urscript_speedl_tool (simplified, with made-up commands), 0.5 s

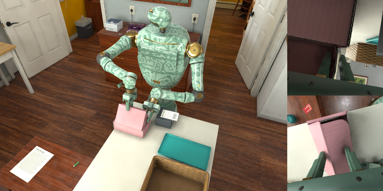R -100 925 947, -6 99 -13, 38 14 91, 45. L 8 991 888, -37 39 -84, 91 -3 -42, 20. Base. Camera 1088, -1 66 75, 100 1 0

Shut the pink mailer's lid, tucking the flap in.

right: speedl(in_tool([0.000, 0.000, 0.000, 0.00, 0.00, 0.00]), a=5)
right: rq_move(151)
left: speedl(in_tool([-0.012, 0.028, -0.126, 0.00, 0.12, 0.07]), a=5)
left: rq_move(209)
set_base([0.000, 0.000, 0.000])
